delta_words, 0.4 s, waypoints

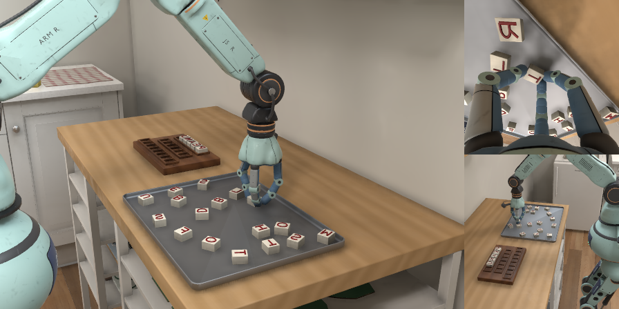R 57 473 1051, -1 100 0, 64 1 -77, 21, tips 0 -34 147, 9 6 147, -9 5 147. Base. Camera 1377, 0 33 94, 100 1 0

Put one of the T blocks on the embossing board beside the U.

R left 3 up 20 away 6 ccw 1 close 15t500506499i497495498m503496498 B500500500
